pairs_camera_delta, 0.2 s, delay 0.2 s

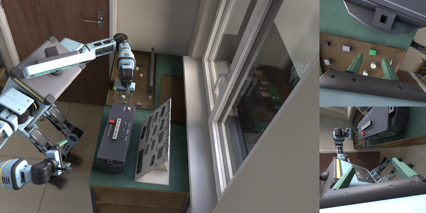R -456 227 1370, 19 -25 95, 7 97 24, 108. L -229 -63 1870, -13 65 75, -99 -12 -7, 55. Base. Camera 1461, 13 -65 -75

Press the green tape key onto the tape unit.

R: position x=+0 y=+0 z=+0 | L: position x=-2 y=+9 z=+12 grip=-1 | base forward=+0 left=+0 turn_left=+0.0
